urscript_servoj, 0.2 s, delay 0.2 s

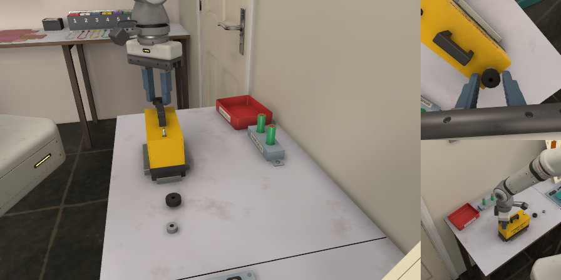R joints -43 18 125 0 38 150, 361 282 942, -1 0 -100, -95 30 1, 33. Torso joints 493. Base. Camera 605 -312 1182, -18 86 -49, 98 20 -1
servoj([-0.7518, 0.3055, 2.1734, 0.0037, 0.6695, 2.6213])
rq_move(178)
set_torso([0.493])
set_base([0.000, 0.000, 0.0000])

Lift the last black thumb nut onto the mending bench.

servoj([-0.7517, 0.3063, 2.1728, 0.0039, 0.6695, 2.6129])
rq_move(255)
